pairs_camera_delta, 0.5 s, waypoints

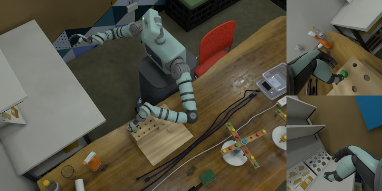R -510 -376 1918, -80 60 -6, -59 -76 28, 42, tips 13 12 104, 18 67 105, 3 67 105. L -59 219 1806, 3 51 86, 82 -51 27, 31, tips 13 -18 105, 18 -61 105, 3 -61 105. Base. Camera 1809, -3 -50 -87

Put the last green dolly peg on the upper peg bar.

R: position x=+0 y=+0 z=+0 rotation rx=+0.0 ry=+0.0 rz=+0.0 grip=+1 index index_x=+0 index_y=+0 index_z=+0 middle middle_x=+0 middle_y=+0 middle_z=+0 | L: position x=+2 y=+23 z=+32 rotation rx=+0.6 ry=-0.5 rz=-0.4 grip=+1 thumb thumb_x=+0 thumb_y=+0 thumb_z=+0 index index_x=+0 index_y=+0 index_z=+0 middle middle_x=+0 middle_y=+0 middle_z=+0 | base forward=+0 left=+0 turn_left=+0.0
